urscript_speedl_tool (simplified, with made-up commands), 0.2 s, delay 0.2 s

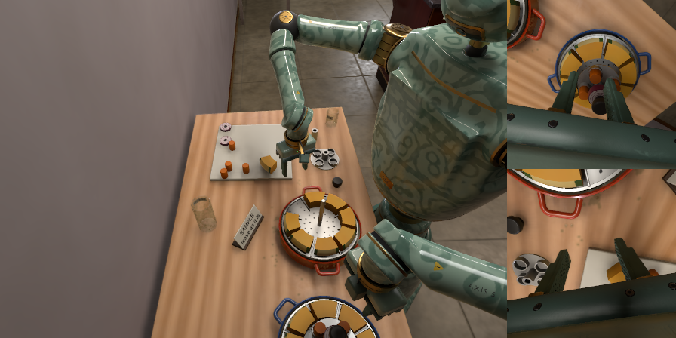R 82 751 663, 0 100 0, -92 0 -38, 62. L 172 640 213, 0 100 1, 32 1 -95, 36. Base. Camera 867, -5 75 67, 100 7 0

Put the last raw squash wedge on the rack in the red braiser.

right: speedl(in_tool([-0.211, 0.049, 0.038, -0.04, 0.00, -0.34]), a=5)
right: rq_move(112)
left: speedl(in_tool([0.000, 0.000, 0.000, 0.00, 0.00, 0.00]), a=5)
left: rq_move(172)
set_base([0.000, 0.000, 0.00])
